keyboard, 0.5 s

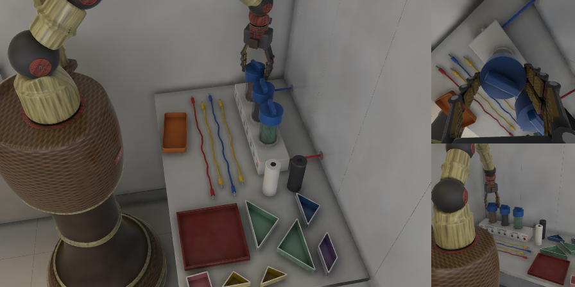R 146 1057 1287, 1 100 0, 90 -1 -43, 78. Camera 1273, 0 75 66, 100 0 0

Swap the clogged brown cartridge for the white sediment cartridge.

> q56 x10
